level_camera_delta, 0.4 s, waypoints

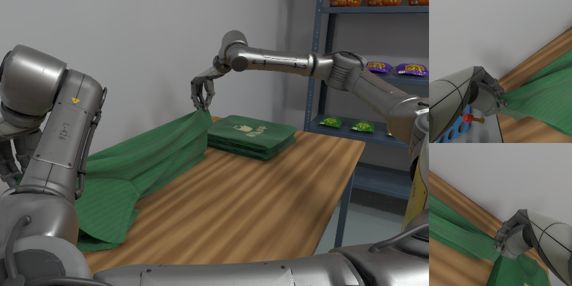R -38 290 1092, 0 100 0, -85 0 52, 2, tips 18 44 133, 25 62 135, 6 63 135, -11 58 131. L -356 288 564, 0 100 0, 85 0 -52, 2, tips 18 -44 133, 24 -62 135, 6 -62 135, -11 -57 132. Base. Camera 475, 0 36 93, 100 0 0

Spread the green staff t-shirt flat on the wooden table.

R477476514500500500498t501512496i499492497m500495498r500500500 L476477514500500501498t501487496i499509497m501504498r500499500 B500500500
